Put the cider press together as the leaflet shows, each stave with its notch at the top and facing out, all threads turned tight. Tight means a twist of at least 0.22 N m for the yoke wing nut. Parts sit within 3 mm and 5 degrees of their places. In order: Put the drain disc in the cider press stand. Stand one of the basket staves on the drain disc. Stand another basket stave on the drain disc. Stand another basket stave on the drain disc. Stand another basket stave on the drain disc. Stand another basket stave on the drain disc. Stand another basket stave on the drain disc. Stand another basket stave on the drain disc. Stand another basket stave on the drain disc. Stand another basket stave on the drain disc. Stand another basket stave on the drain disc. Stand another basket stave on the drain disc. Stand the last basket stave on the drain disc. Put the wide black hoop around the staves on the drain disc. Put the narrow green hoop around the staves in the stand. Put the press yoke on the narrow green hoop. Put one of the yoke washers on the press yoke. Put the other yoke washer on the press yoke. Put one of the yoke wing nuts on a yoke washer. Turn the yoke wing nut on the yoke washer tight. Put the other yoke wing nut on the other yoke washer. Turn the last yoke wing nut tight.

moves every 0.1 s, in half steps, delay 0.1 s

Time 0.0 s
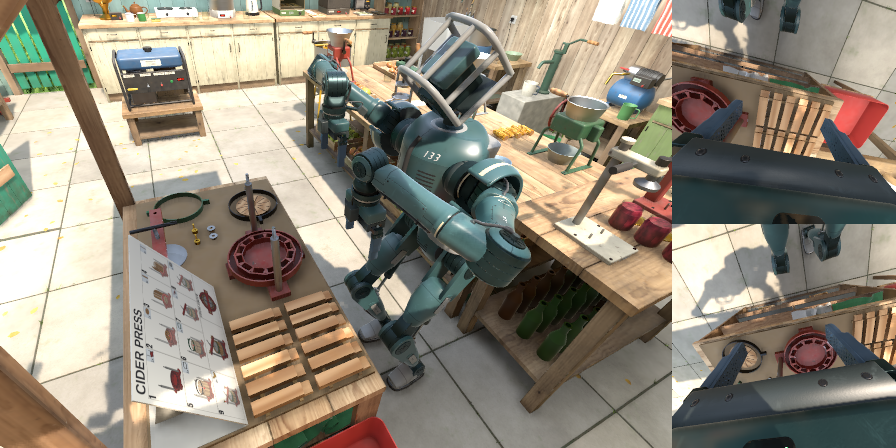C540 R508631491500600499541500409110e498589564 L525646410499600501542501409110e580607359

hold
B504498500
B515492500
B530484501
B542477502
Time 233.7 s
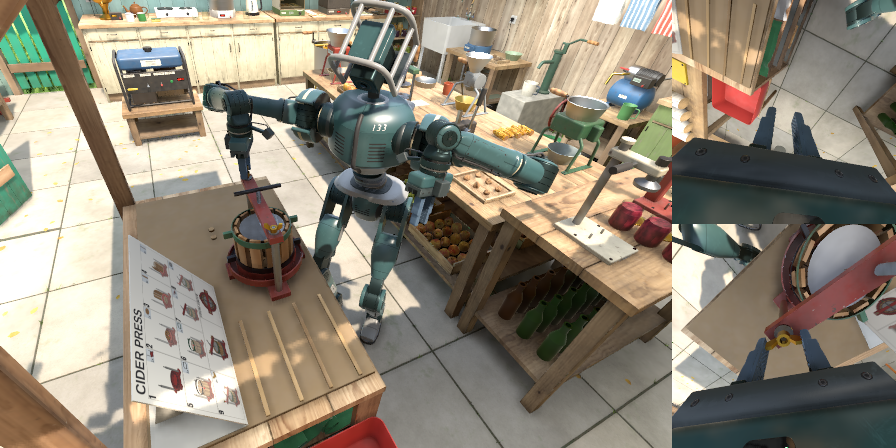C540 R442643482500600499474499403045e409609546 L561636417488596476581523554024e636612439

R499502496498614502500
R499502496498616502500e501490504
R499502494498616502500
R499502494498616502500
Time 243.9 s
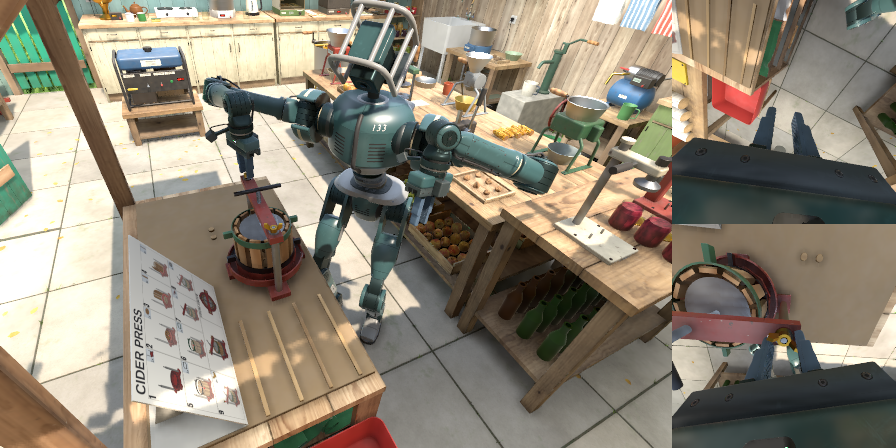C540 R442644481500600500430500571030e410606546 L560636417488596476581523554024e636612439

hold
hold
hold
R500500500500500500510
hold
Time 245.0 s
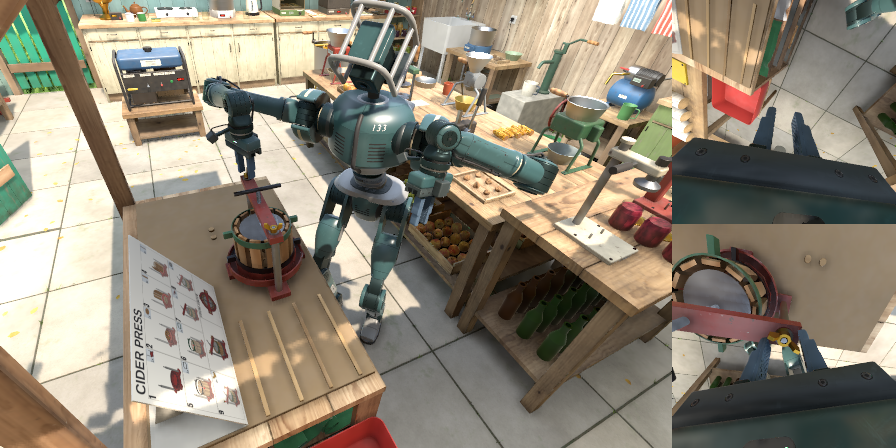C540 R442643481500600500426500568040e410606546 L560636417488596476581523554024e636612439

R500468500500494500500
R498462500498474502500
R498464498495448503540 L500500500500500500540
R496474497493422505500 L500500500500500500540
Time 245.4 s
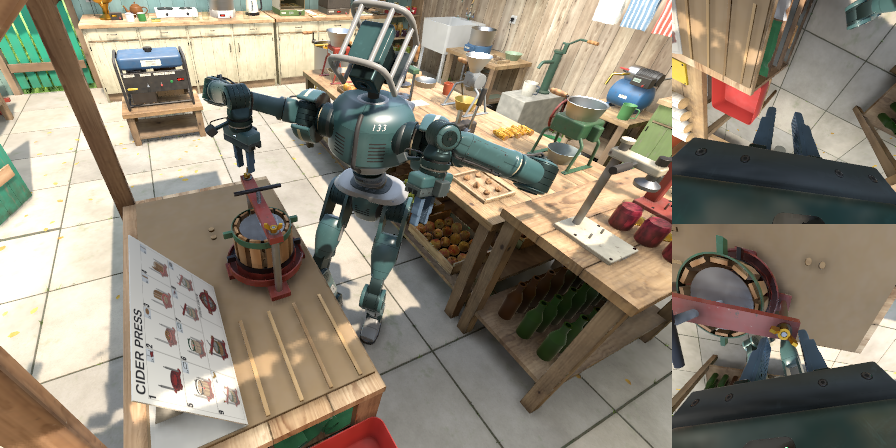C540 R442636481499600498414500552040e410605545 L561636417488596476581523554024e636612439

R495484495493404507500e499502508 L500500500500500500540
R493490495494396509500e498502510 L500500500500500500540
R493490495494392513500e498504510 L500500500500500500538
R493490495494392515500e498506510
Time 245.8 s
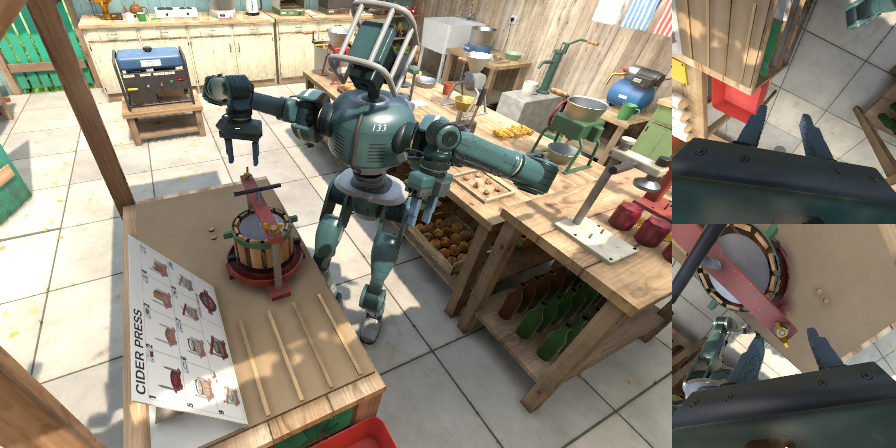C540 R441633481496600491401495490072e410605547 L561636417488596476581523554056e636612439

R491492493496392515500
R489496490495394517500
R488502488497398520500
R490506488499406520500
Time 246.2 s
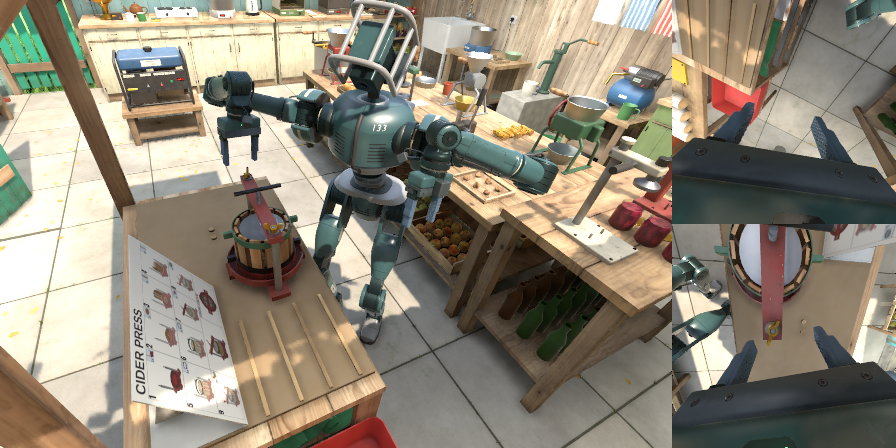C540 R438632478493598482445481418080e409608548 L560636417488596476581523554080e636612439

R492508487499414520500
R494510487499428520500e499504506
R496514487499440518500
R499510492500460512500
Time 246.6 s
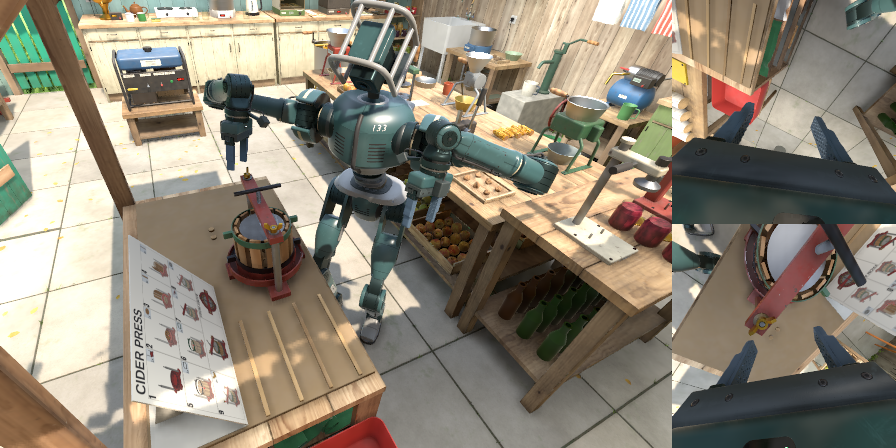C540 R437634476489597477499476403080e409609549 L561636417488596476581523554080e636612439

R501508494499480506500
hold
hold
R500500500500500500500
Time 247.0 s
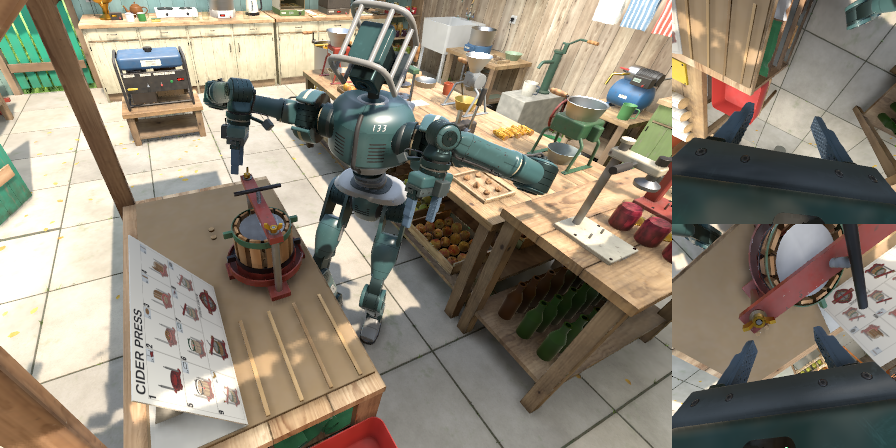C540 R437635475489596475508476403080e409610549 L560636417488596476581523554080e636612439

hold
hold
hold
hold
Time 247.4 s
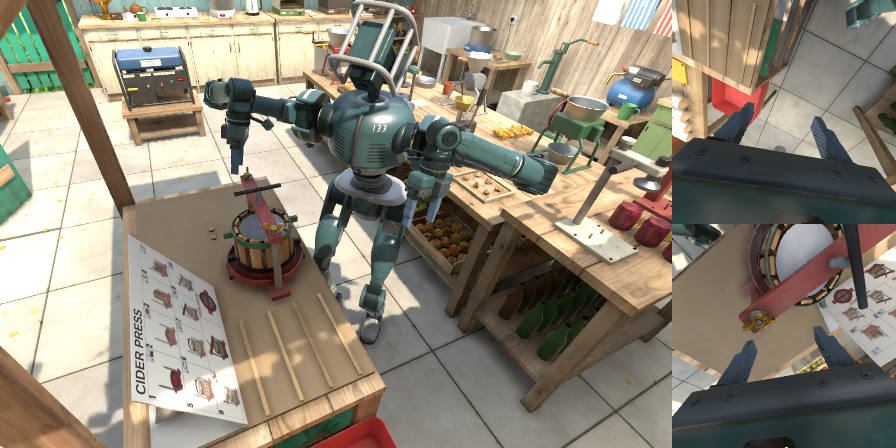C540 R437635475489596475508476403080e409610549 L560636417488596476581523554080e636612439

hold
hold
hold
hold
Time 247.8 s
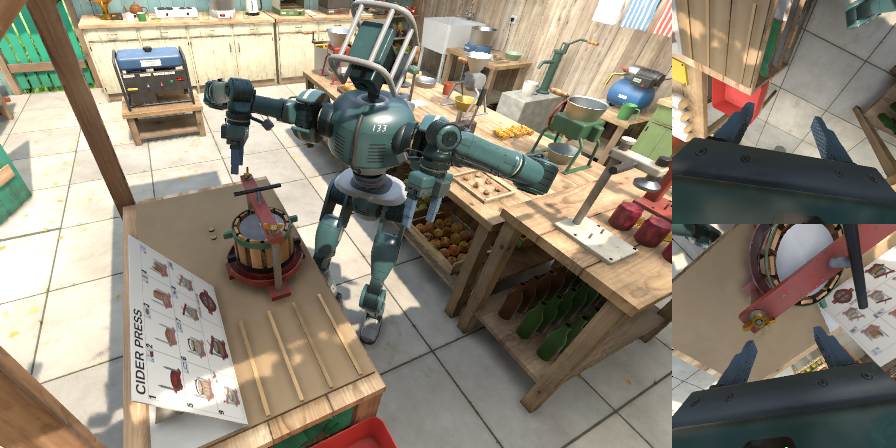C540 R437635475489596475508476403080e409610549 L560636417488596476581523554080e636612439

done
